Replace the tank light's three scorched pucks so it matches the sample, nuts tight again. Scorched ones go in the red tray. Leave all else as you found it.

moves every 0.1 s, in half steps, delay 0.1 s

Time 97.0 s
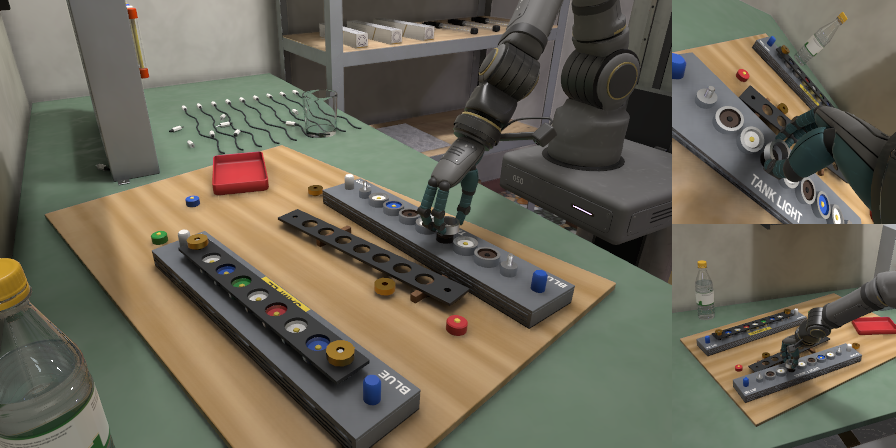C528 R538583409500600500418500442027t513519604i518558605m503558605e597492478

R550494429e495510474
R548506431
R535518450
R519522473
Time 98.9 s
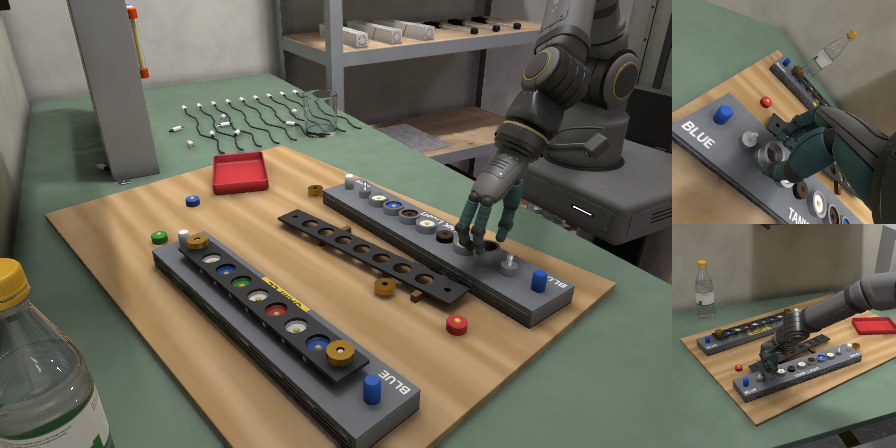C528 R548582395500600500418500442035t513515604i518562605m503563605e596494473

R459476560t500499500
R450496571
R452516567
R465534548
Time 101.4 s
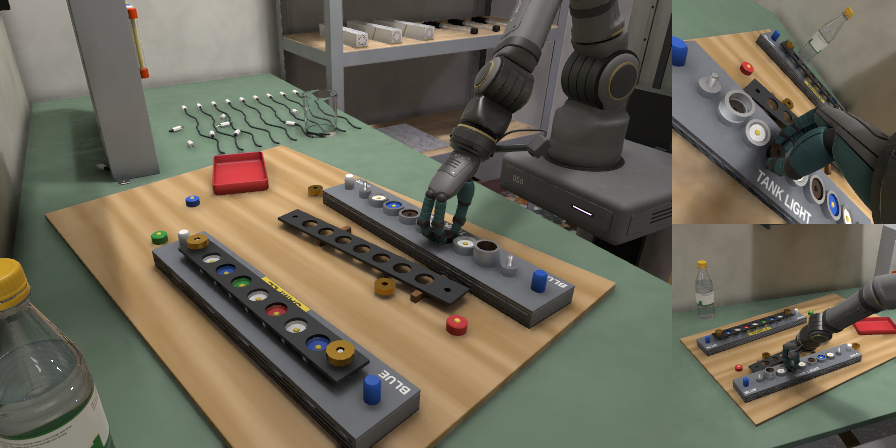C528 R537589410501600500419500441018t513522604i518552605m503553605e595494477

R490468507t501512497
R481458515t501510498i500493498m501496499
R456466537500504502500
R429478556500508502500
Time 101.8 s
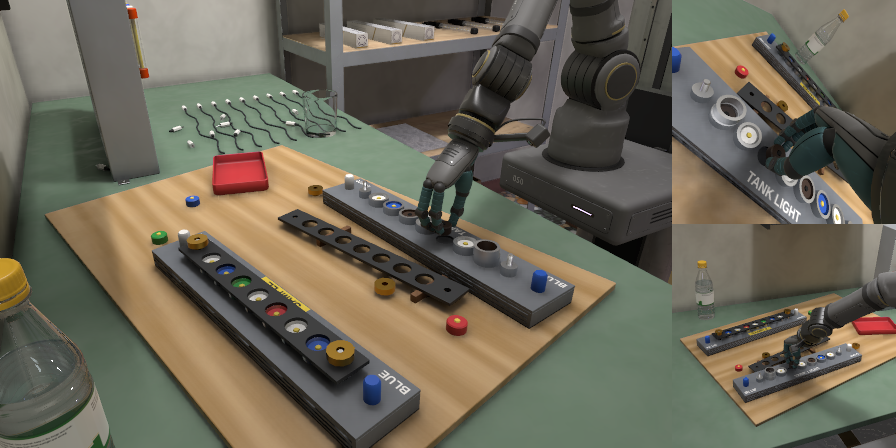C528 R536584411501600500419500441018t513522604i517552605m504553605e596493480

R410492571500510502500i500494498
R402498578500512500500
R398500580500514502500
R398498580500516502500t501512497i499493498m500495498
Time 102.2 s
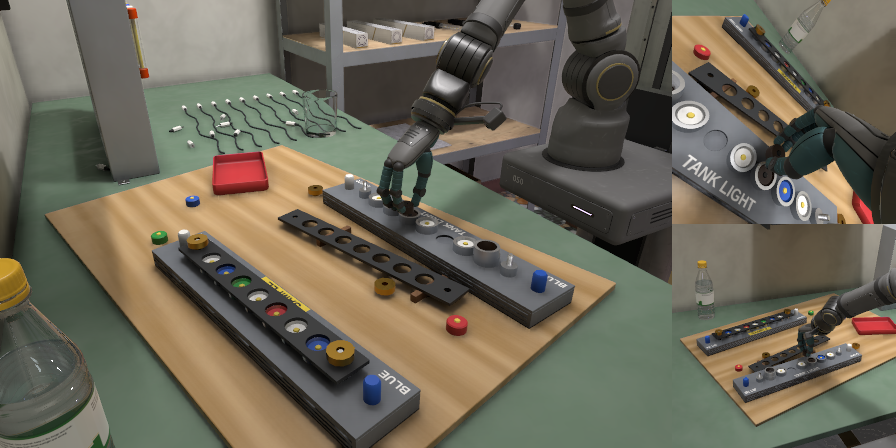C528 R522582422500600500416500446018t513522605i518552605m504553606e591494485

R398500580500516502500t501513497i499492498e454524535
R400500580500516502500t501512497i499493498e452528535
R400500580500516502500t501510497i500494498m500496498e454532533
R400498580500518504500t501511497i500493498e455534527
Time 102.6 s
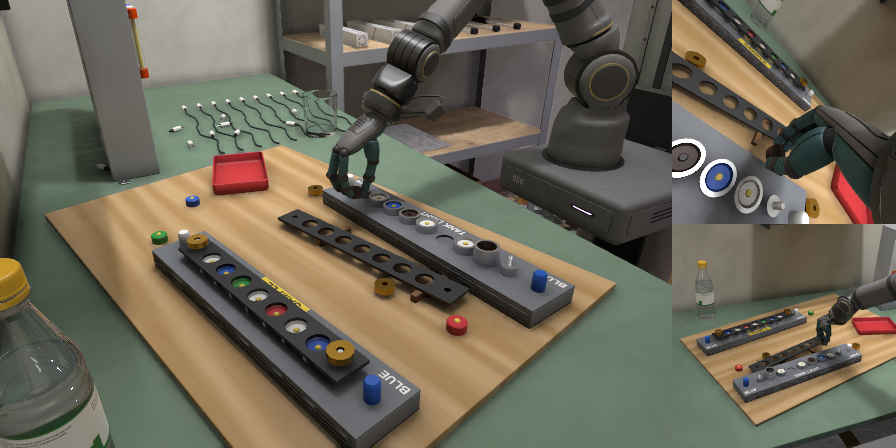C528 R503582437499600500411499454018t513522605i518552605m503553606e583498491

R398498580500518504500t501510497i500494498
R398500580500518504500
R400500580500516502500t501512497i499493497m500495498
R400500580500516502500t501513497i499492498
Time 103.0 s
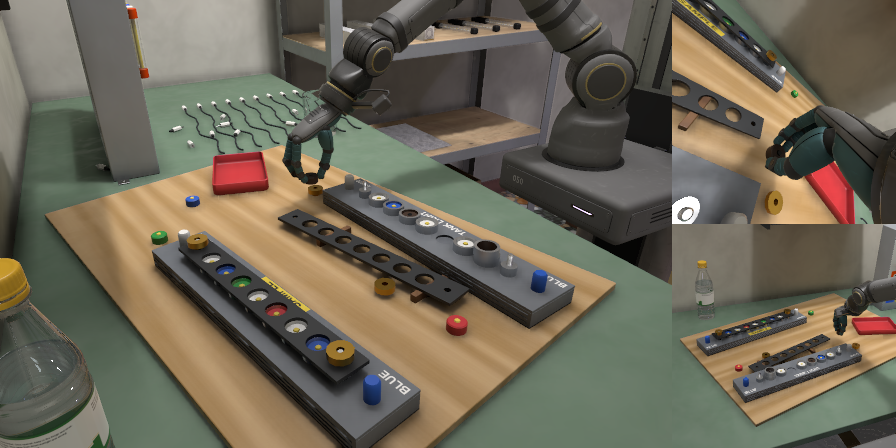C528 R485581451497600500407498464018t513522604i518552605m503553605e574505496

R400498580500514504500t501512497i499493498
R400500578500514504500t501513497i499492498
R400500576498512504500t501514496i499491497
R406506571498512502500
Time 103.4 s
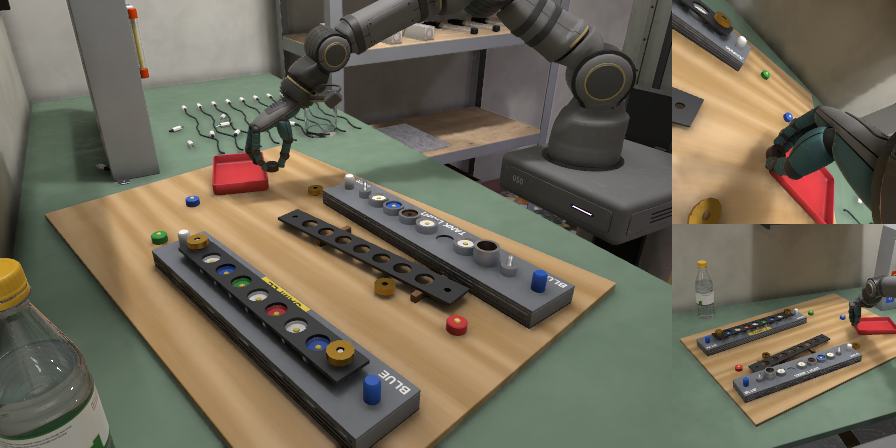C528 R467581465496600500404497473018t513522604i518552605m503553605e565516499

R429514558
R452522539
R477516517
Rt501512497i500492497
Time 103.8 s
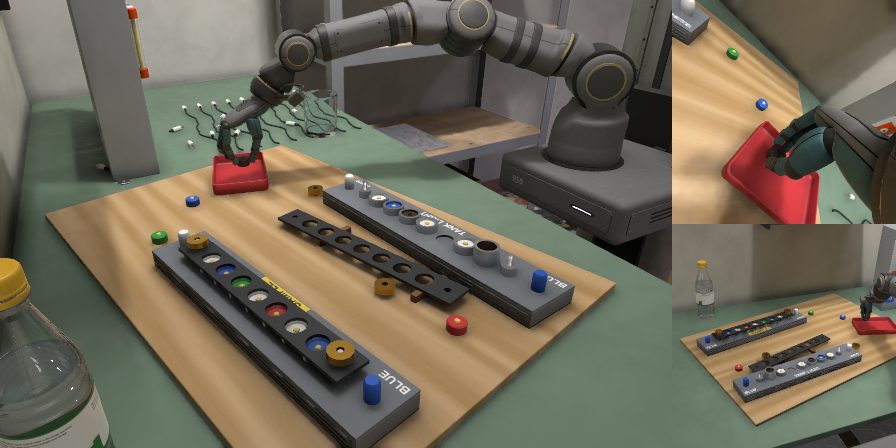C528 R453584477496600500402496478017t513523604i517552605m503553605e557532498

R498500500t500510498i500494498m501496499
hold
hold
R502518498
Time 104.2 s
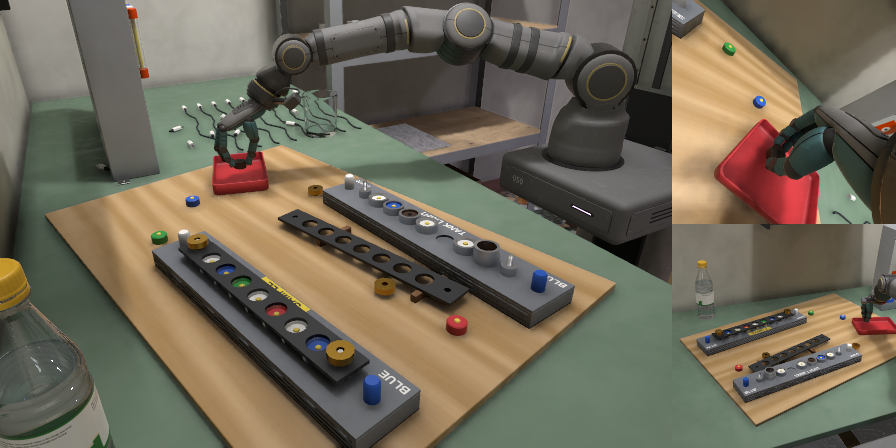C528 R452585477495600500402496478018t512522605i518552605m503553605e556534497

R504534496
R504546496
R502542498502502500500
R500528498
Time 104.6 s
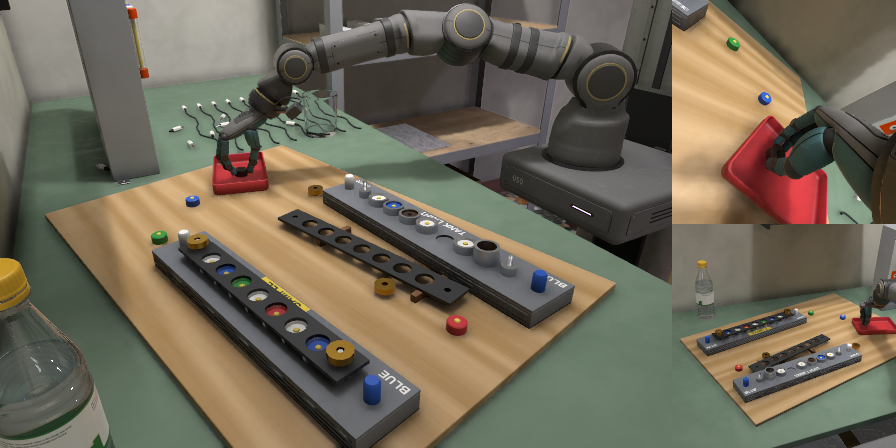C528 R452590477495600500403496478018t512522605i518552605m504553605e556535497

hold
hold
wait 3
Rt501505499i500497499m500498499
R500498500t501500500i500499500m500499500
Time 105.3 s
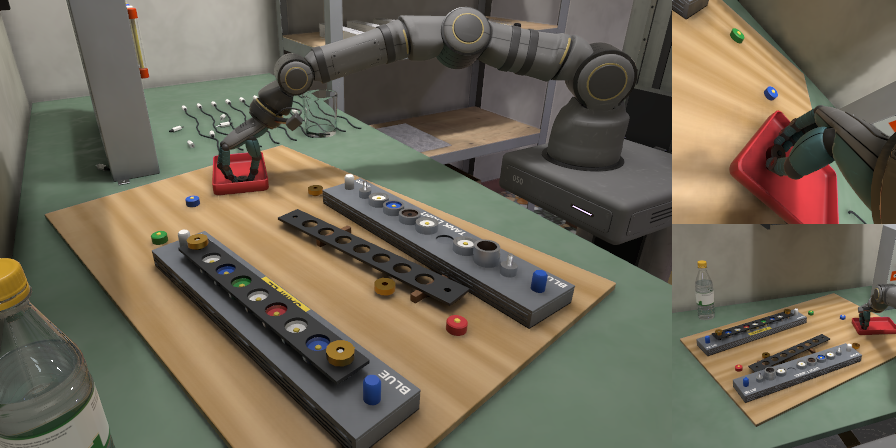C528 R452593476496600501402496479018t512522605i518552605m504553605e556536497

Rt500499500i500501500m500501500
R500496500t500498500i500502500m500502500
R500488500t500498500i500503500m500503500
R502476500t500497500i500503500m500503500
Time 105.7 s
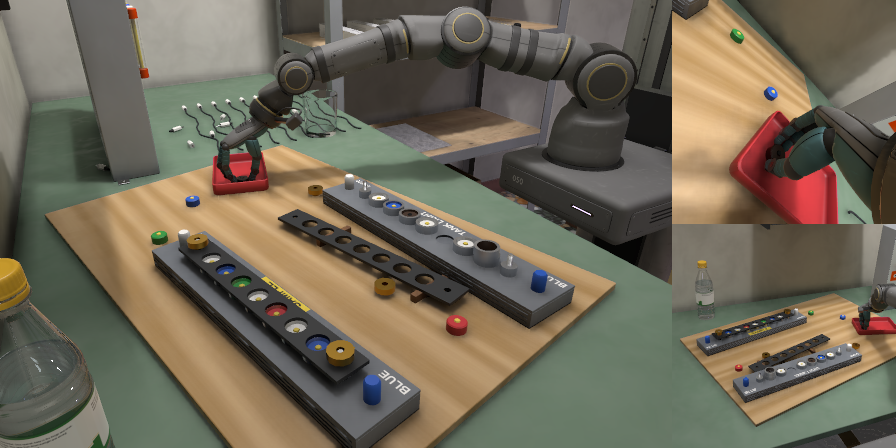C528 R452593476496600501402496479022t512520605i518554605m503555606e556536497

R504458498t500493500i500509500m500509500
R509444489t500493500i500511500m500510500
R524446467498496498500
R541456444500494498500
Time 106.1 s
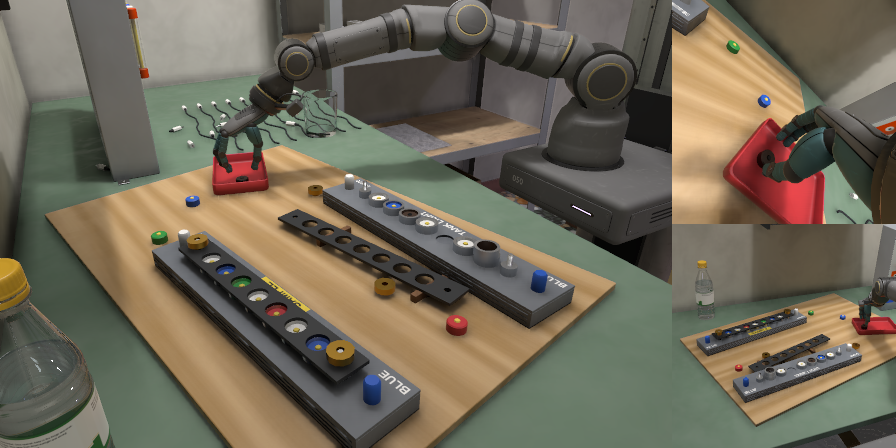C528 R453586475495600501402496479038t512514605i518563606m503564606e557533497

R560476421500490498500t501499500e532430498
R571490408500490500500e534430492
R576498400500486498500
R578500397500484498500
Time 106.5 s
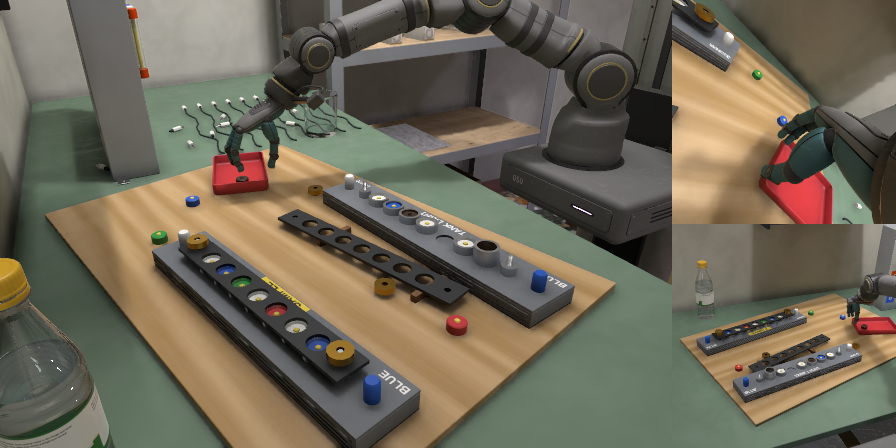C528 R464582461496600500404496473042t513512605i518566605m503566606e562521496

R576500398500482498500
R576500400500482498500
R576498400500480498500
R576498398500480498500
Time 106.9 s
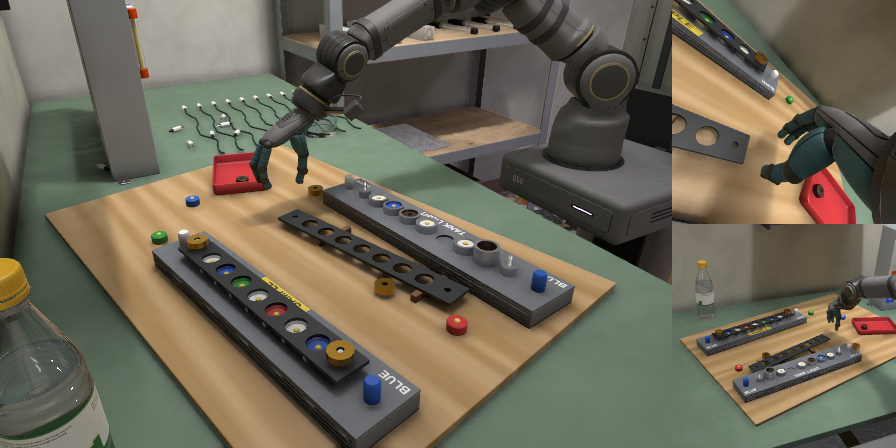C528 R478582442497600500407497463042t513512605i518566605m503566606e568512491

R576500398500478498500
R576500398500478498500
R576500400500478498500e514490471
R576500400500478498500e512494471
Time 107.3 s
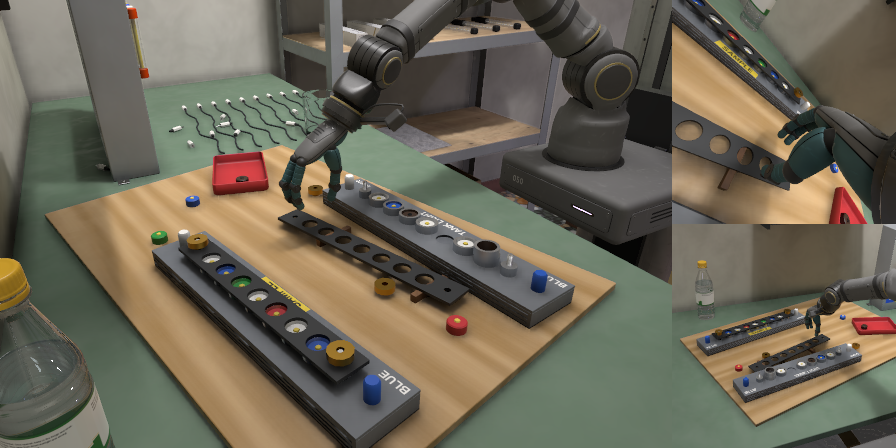C528 R492582424497600500413498451042t513512605i518566605m503566606e572507485

R576500400500478498500
R576498398500478498500
R576498398500480498500
R574500398500482498500
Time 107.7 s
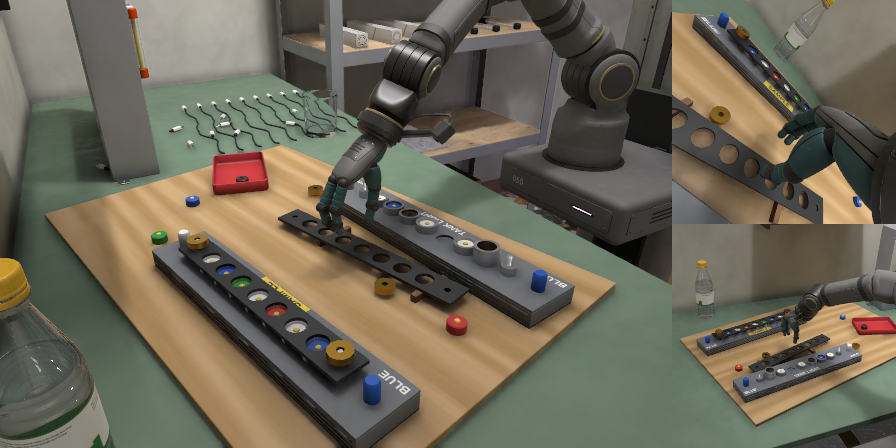C528 R506581405498600500420499439042t513512605i518566605m503566606e575506479

R575500400500482498500
R575500400500482500500
R576498400500484500500
R574500400500486500500
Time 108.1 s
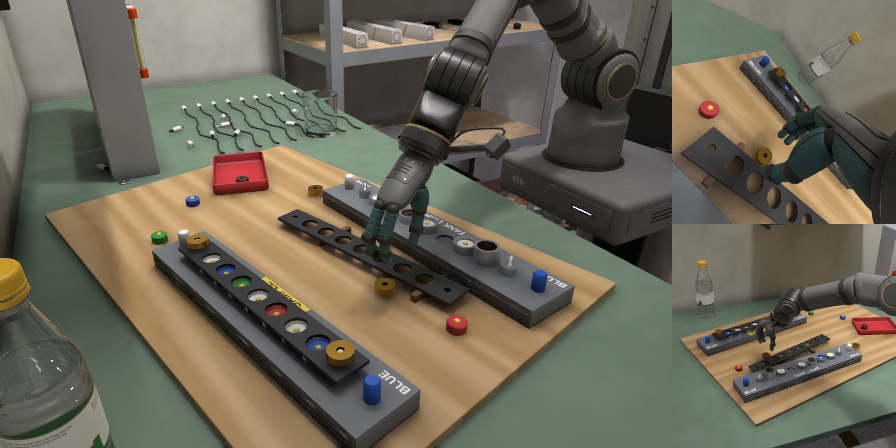C528 R520582386499600500428499431042t513512605i518566605m503566606e577507470

R569512410500490498500e505524450
R556526425498492500500
R537540450
R521544473
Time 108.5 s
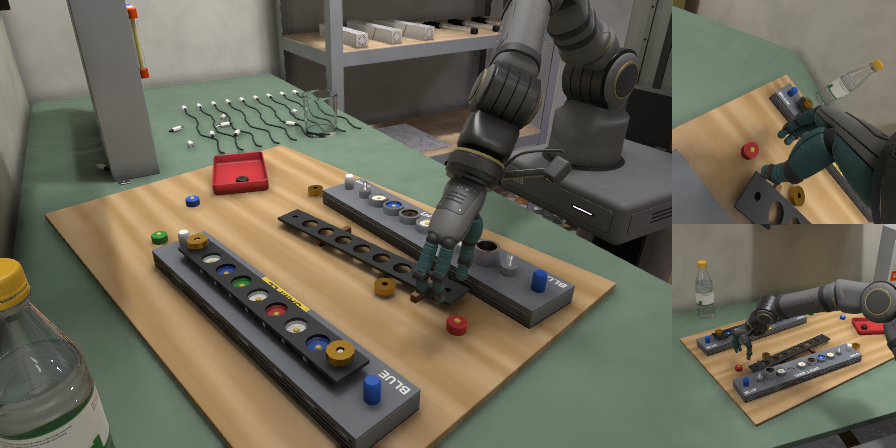C528 R532584370499600500432500426042t513512605i518566605m503566606e578511461

R507532490
hold
hold
hold
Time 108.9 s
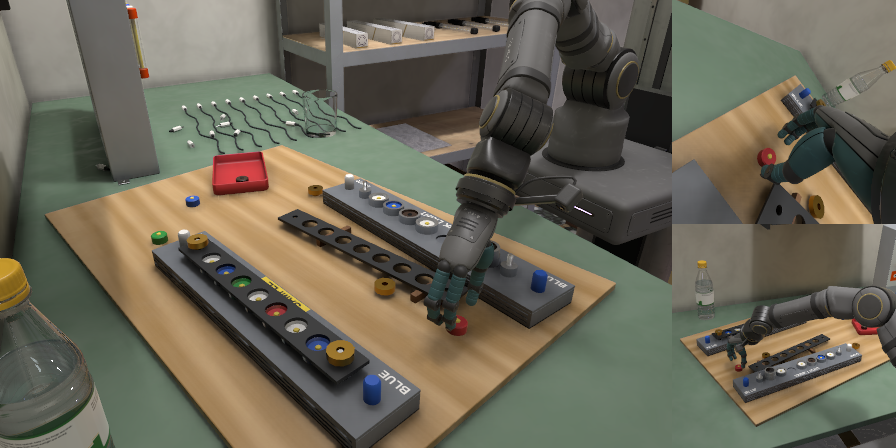C528 R534590368499600500433499426042t513512605i518566605m503566606e579514457

R500510504500500498500t500503500i500497500m500496500
R500520504t500506500i500495500m500494500
R500526504502500498500i500495500
R498524502t500505500i500494500m500494500
R498514502t500505500i500494500m500494500
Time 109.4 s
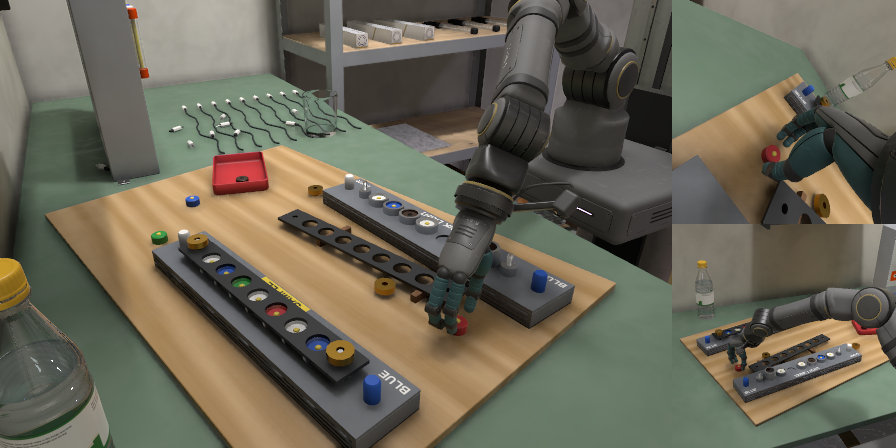C528 R534593368500600500433500426033t513516605i518562605m503561606e578515456

R498506502t500505500i500494500m500494500
Rt500505500i500494500m500494500
Rt500505500i500494500m500494500
Rt500500499i500498500m500494500
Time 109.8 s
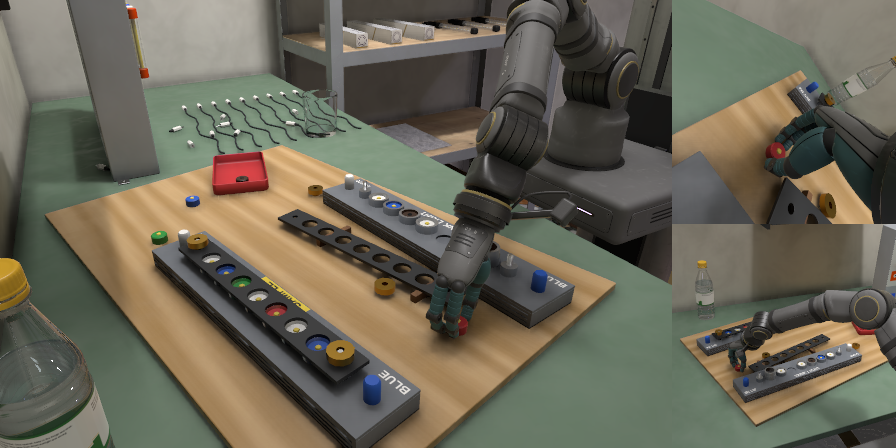C528 R534595368500600501433500426021t513521605i518555606m503555606e578516456

Rt500506499i500497499m500498499
Rt501512497i499494498m500498498
hold
Rm500497498
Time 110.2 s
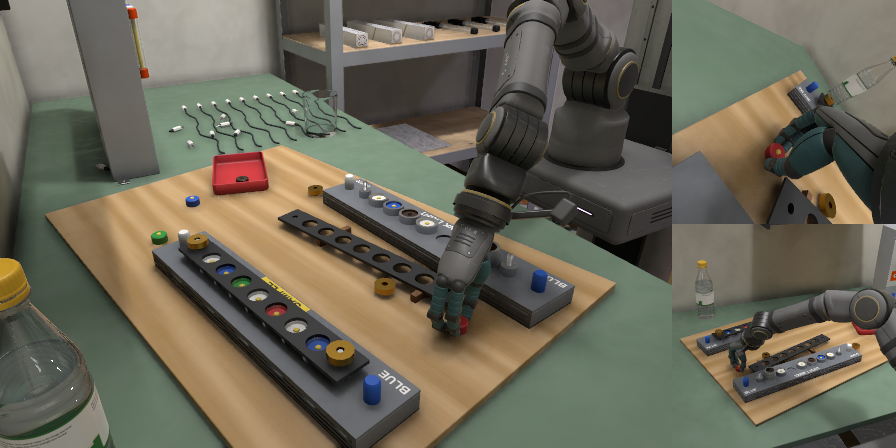C528 R534595368500600501433500426019t513522605i518553606m503553606e578516456

R500498500
R500490500
R500476502t500511497i500493498
R498450504
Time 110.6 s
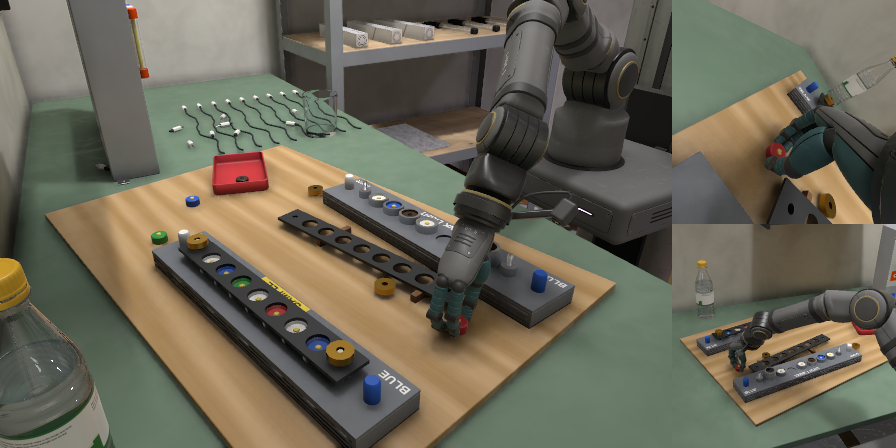C528 R534594368500600501433500426018t513523605i517554606m503553605e578516456

R501428510
R502418528
R505426552500502500500t501511497
R507450582500510500500t501512497
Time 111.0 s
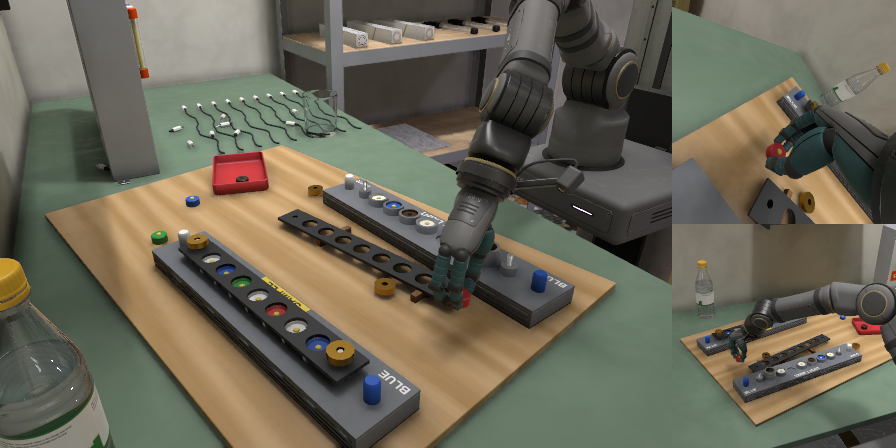C528 R534584370500600500433500426018t513523605i518554606m503553605e579511459

R508474606500516498500i499492497m501496498
R509490622500522498500t501514496i499491497m501495498
R509498630500524498500
R511506626502522500500
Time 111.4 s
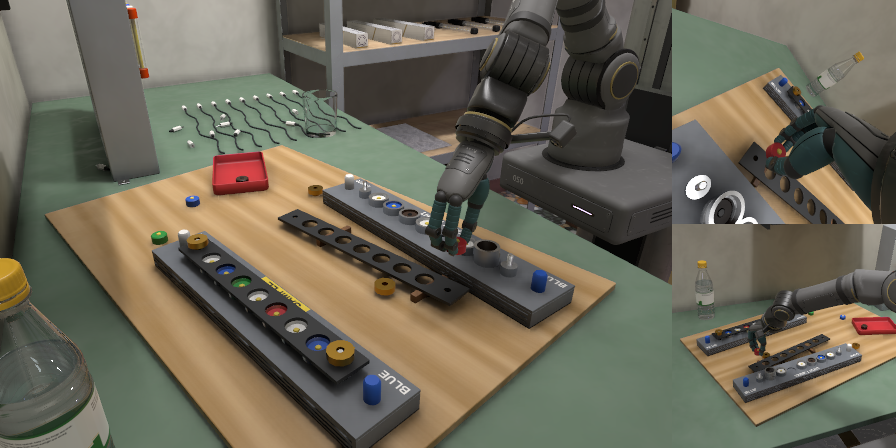C528 R535577387500600500427500432018t513523605i518553605m504553605e587499471

R510514616502518500500
R507526586
R503534554500506498500
R501528522
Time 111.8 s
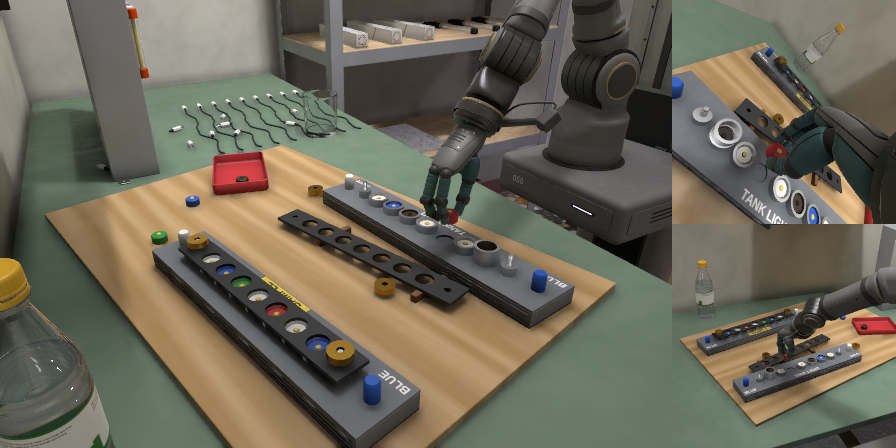C528 R537579408500600500419500441018t513523604i518553605m504553605e597492479

hold
hold
hold
R498512502
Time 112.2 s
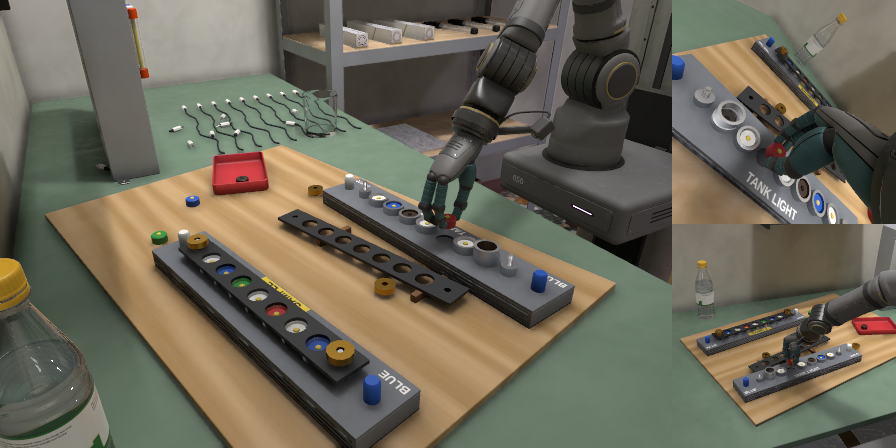C528 R538583410501600500419500441018t513523604i518553605m504553605e597492479

R496522500
R498528500
R498524500
R500520502
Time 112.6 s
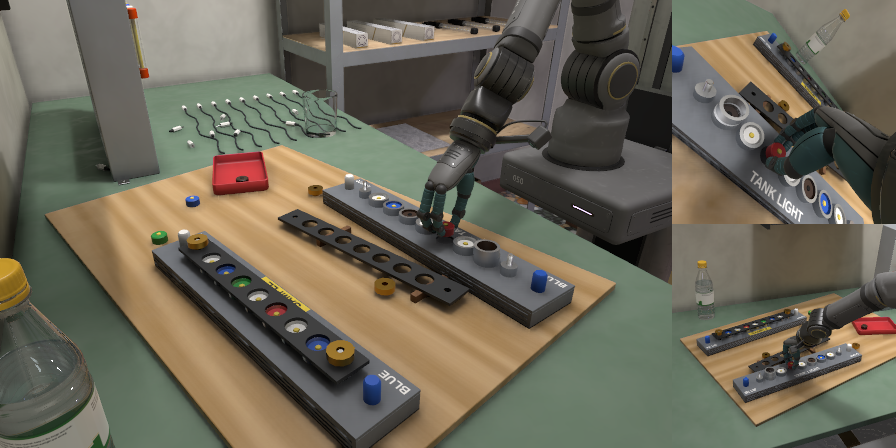C528 R537586410501600500419501441018t513523604i518553605m504553605e596493478

R498516502e492506496
R498510500e492504498
hold
hold
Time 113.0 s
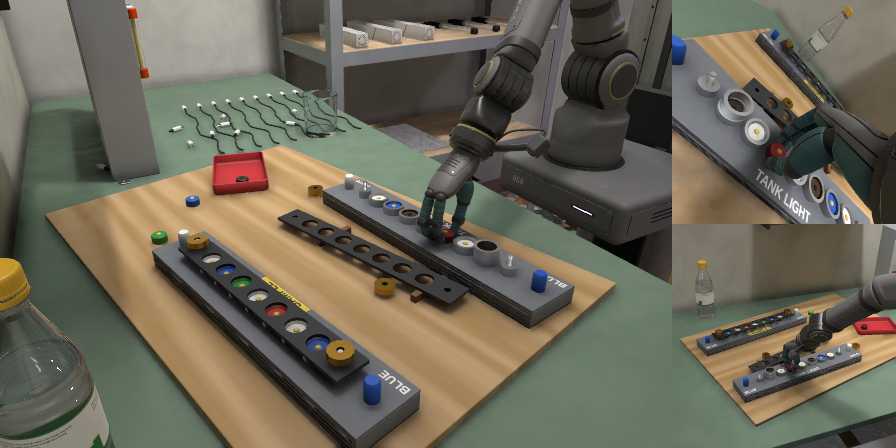C528 R537589410501600500419500441018t513523604i518553605m504553605e595493477

hold
Rt501511497i500494498m500497499
Rt500504499i500498499m500499499
R498500500t500499500i500501500m500501500
R500498502t500499500i500501500m500501500
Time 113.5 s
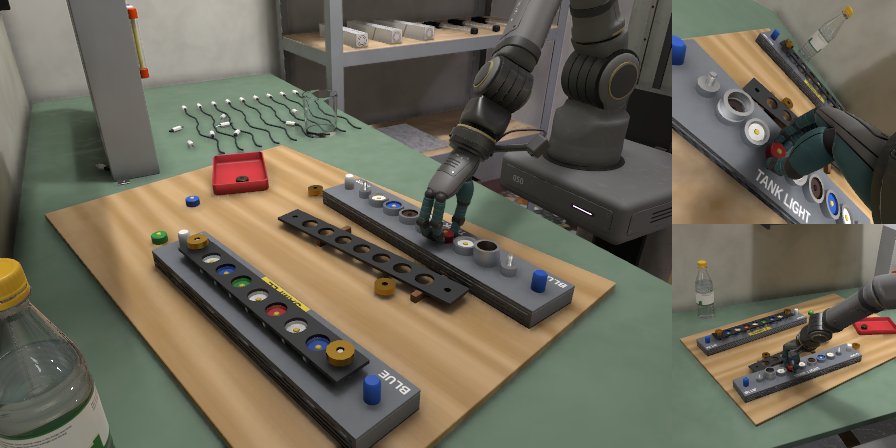C528 R537589410501600500419500441019t513522604i518554605m504554605e595493477

R500490502t500498500i500502500m500502500
R500480502t500498500i500502500m500503500
R500462498t500494500i500506500m500507500
R504450492t500490500i500511500m500511500
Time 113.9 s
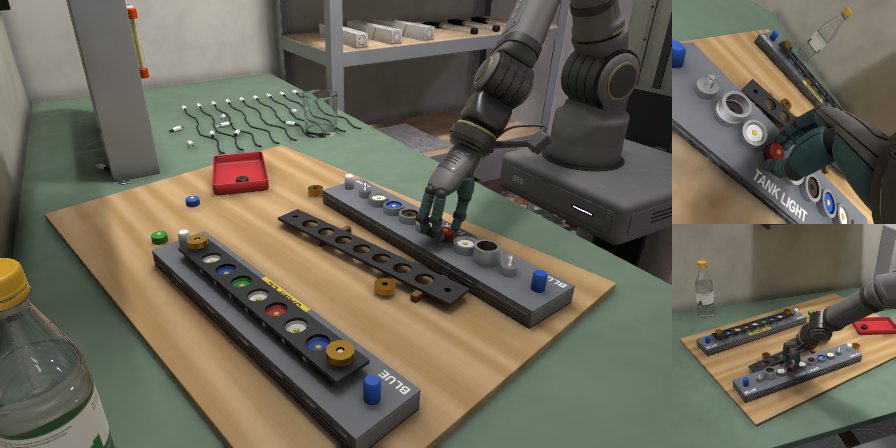C528 R537587410501600500419500441024t512520604i518556605m504556605e595493478

R515448477t500488500i500513500m500513500
R528456460t500492500i500510500
R543474440500500502500
R550492429
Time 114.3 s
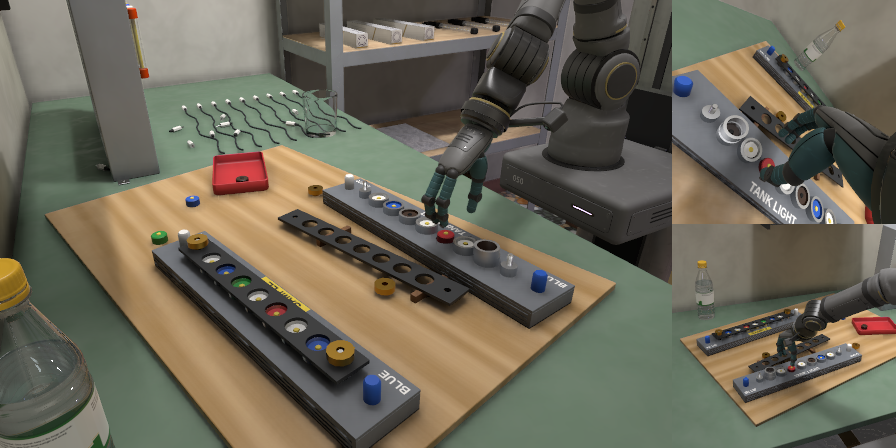C528 R541578405501600500419500442048t512509605i518570605m504570605e598492479

R543510438m500501500
R530520460
R513516481
hold
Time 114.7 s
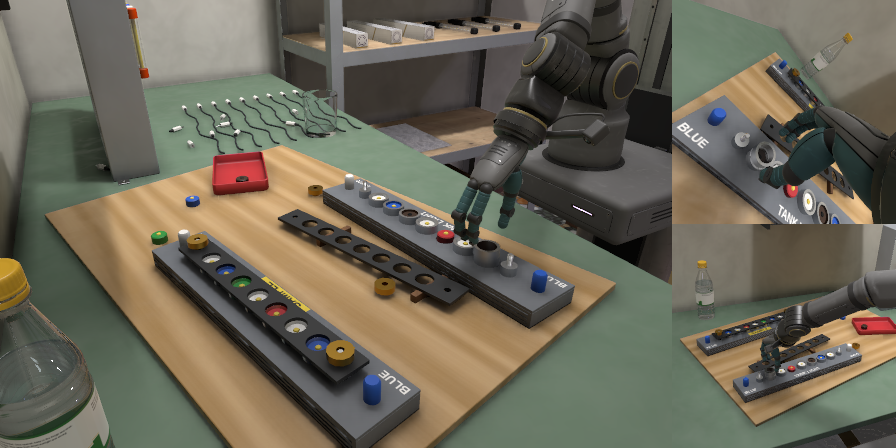C528 R548580395499600500419500442050t512508605i518571605m504571605e598493474

hold
hold
R498510500t500503500i500497500m500497500
R498520500500500498500t500505500i500495500m500495500
R498528500i500495500m500495500
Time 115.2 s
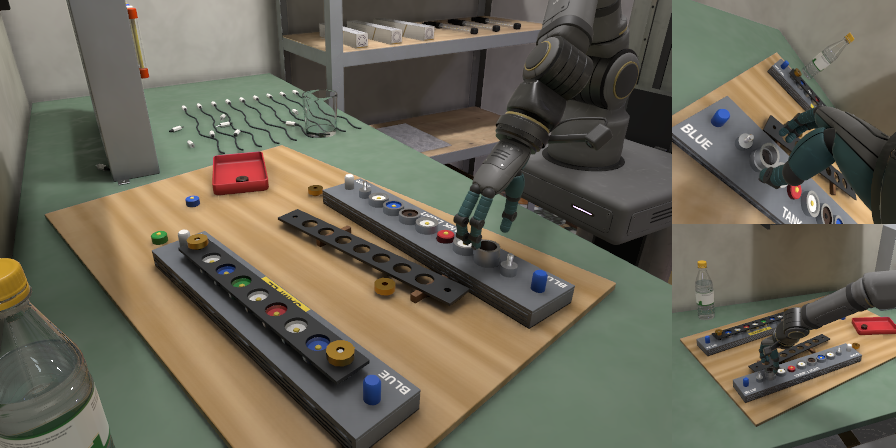C528 R548581395499600500419500442050t512508605i518570605m504570605e597493473

R496526500t500505500i500495500m500495500
R498518500t500504500i500495500m500495500
Rt500504500i500495500m500495500
Rt500504500i500495500m500495500
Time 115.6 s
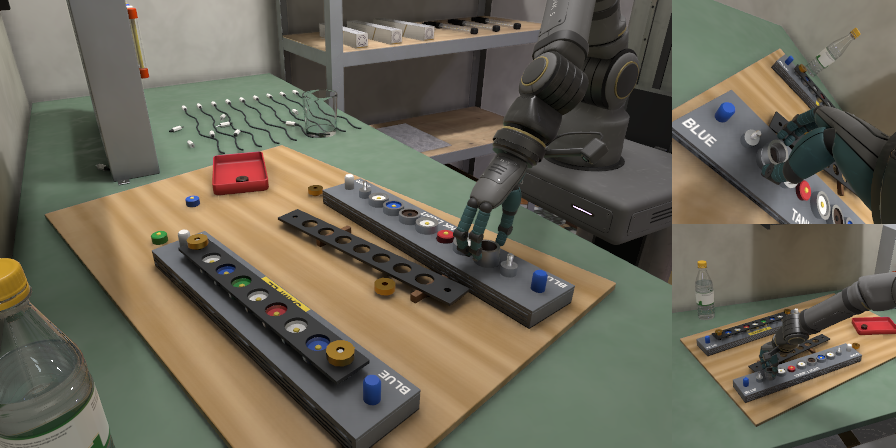C528 R548585395500600500419500442037t512514605i518564605m504564605e596495471

Rt500504500i500495500m500495500
Rt500504500i500495500m500495500
Rt500500499i500495500m500495500
Rt500503499i500498499m500499499
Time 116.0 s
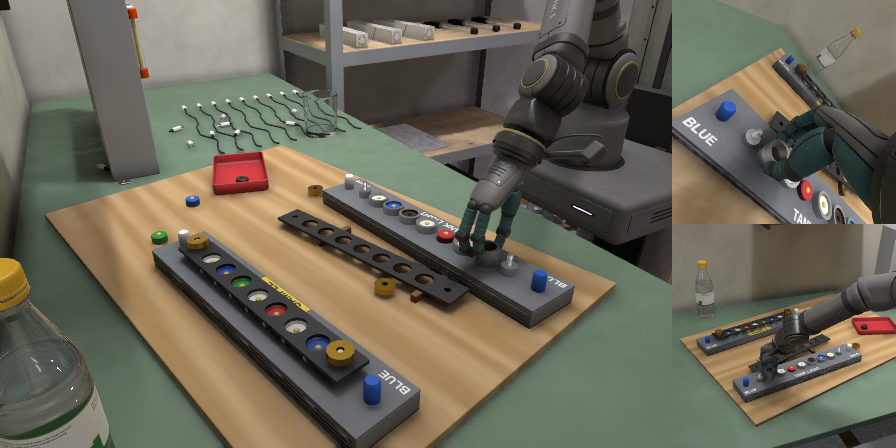C528 R548586395500600500419500441029t513517605i518558605m504559605e596495471

Rt501510498i500496499m500499499
Rt501516497i500494498m500498499
R498498502i499493498m500496499
R498490502t501514497i499492498m500495498
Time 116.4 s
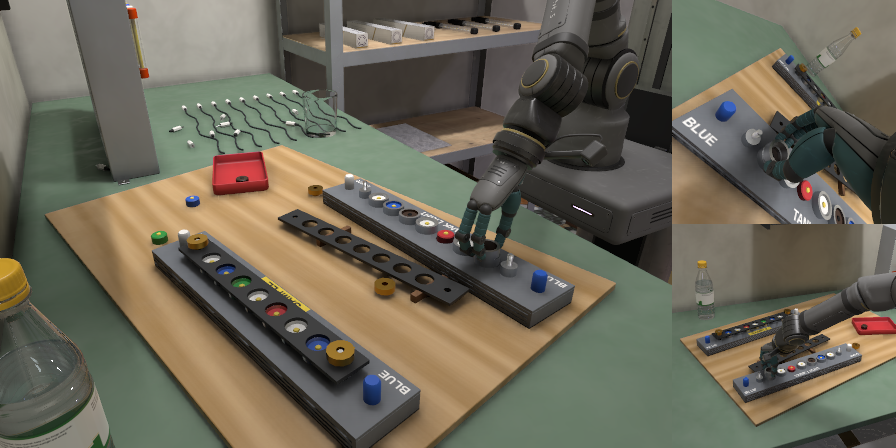C528 R548586395500600500419500442027t513518604i518557605m504558605e596495471

R496482506i499491498m500494498
R485478521
R474480540
R459486560
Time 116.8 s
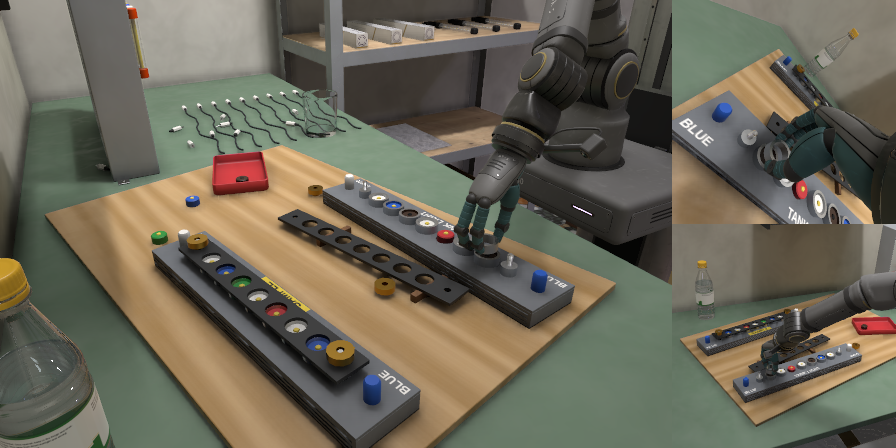C528 R547583396500600500419500442026t513519604i518557605m503558605e596494473

R452492571
R456500565
R467502548
R483504527
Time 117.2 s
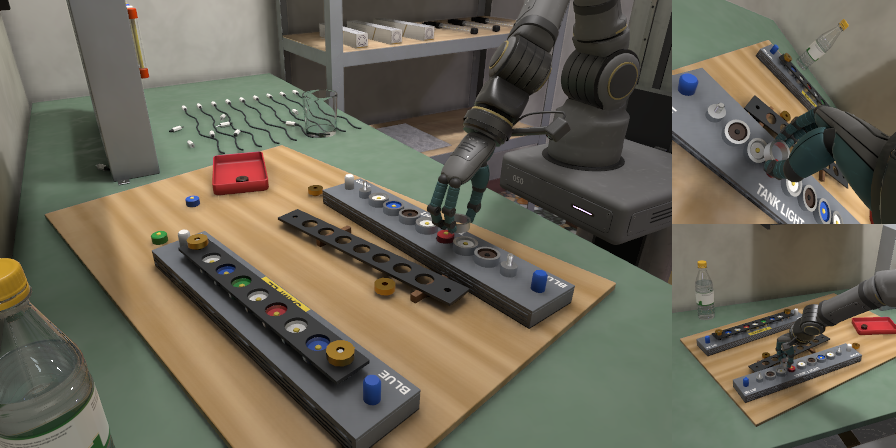C528 R540581407500600500419500441026t513519604i518557605m503558605e598492478

hold
R498500502
hold
hold
R500510500
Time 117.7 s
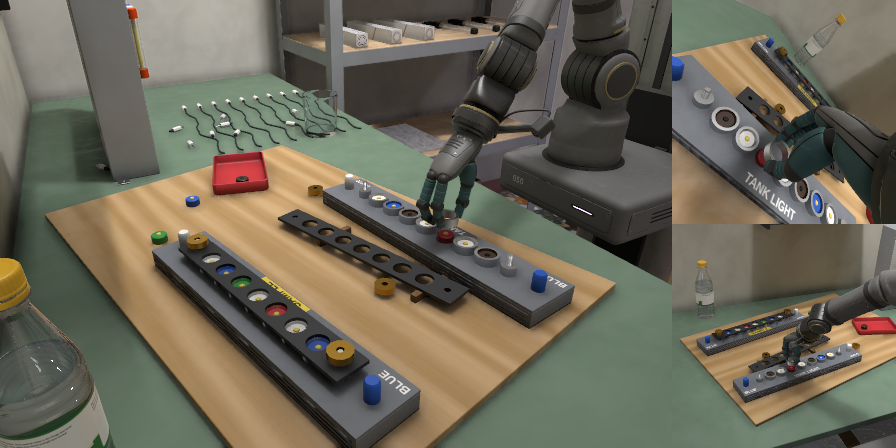C528 R537582410500600500419500441026t513519604i518557605m503558605e597492479

R500520500
R500524500
R500520500
R500514500
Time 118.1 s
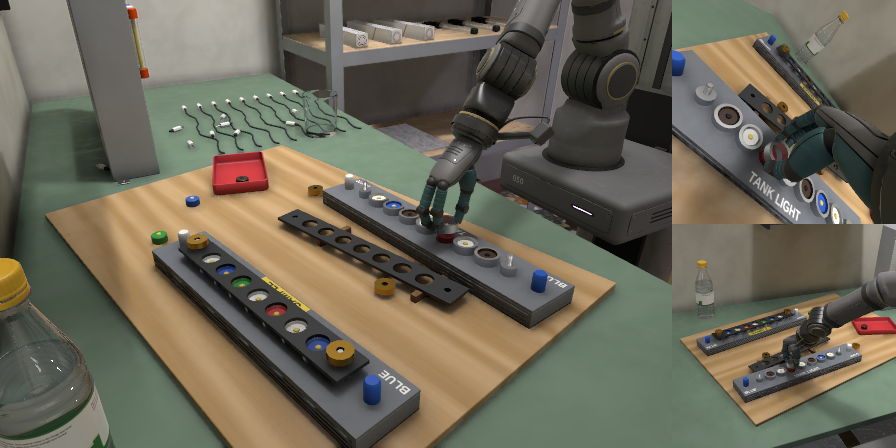C528 R538585410500600500419500441026t513519604i518557605m503558605e596492478

R500514502
R498514502
R498512502
R498508500
